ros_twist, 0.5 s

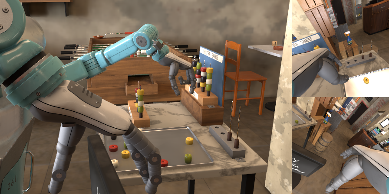R 431 -369 231, 0 0 -100, 100 0 0, 96, tips 15 -12 123, 21 106 124, 4 106 125. L 672 240 160, 10 -36 -93, -96 -29 1, 22, tips 15 -21 124, 15 -72 126, 7 -43 74. Base. Camera 457 -692 447, 9 95 -31, 100 -9 -1

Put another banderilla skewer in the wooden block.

right_twist: {linear: {x: 0.000, y: 0.000, z: 0.000}, angular: {x: 0.00, y: 0.00, z: 0.00}}
right_gripper: {position: 0.096}
right_thumb: {thumb_x: 0.000, thumb_y: 0.000, thumb_z: 0.000}
right_index: {index_x: 0.000, index_y: 0.000, index_z: 0.000}
right_middle: {middle_x: 0.000, middle_y: 0.000, middle_z: 0.000}
left_twist: {linear: {x: 0.174, y: -0.120, z: -0.097}, angular: {x: -0.01, y: 0.00, z: 0.05}}
left_gripper: {position: 0.022}
left_thumb: {thumb_x: 0.000, thumb_y: 0.000, thumb_z: 0.000}
left_index: {index_x: 0.000, index_y: 0.000, index_z: 0.000}
left_middle: {middle_x: 0.000, middle_y: 0.000, middle_z: 0.000}
cmd_vel: {linear: {x: 0.000, y: 0.000}, angular: {z: 0.000}}
